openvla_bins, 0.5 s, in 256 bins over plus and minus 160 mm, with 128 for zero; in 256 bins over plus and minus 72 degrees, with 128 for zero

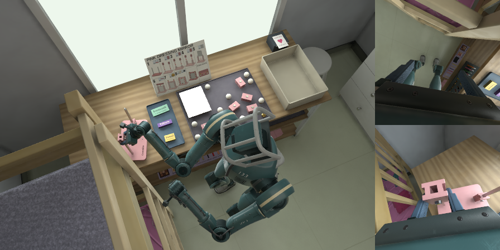R -368 82 1652, -66 31 68, -1 -91 41, 43. L -41 384 1562, 6 41 91, -53 -76 37, 110. Base. Camera 1800, -6 -41 -91

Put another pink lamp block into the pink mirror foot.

133 159 197 128 128 128 78 128 128 128 128 128 128 255 128 128 128
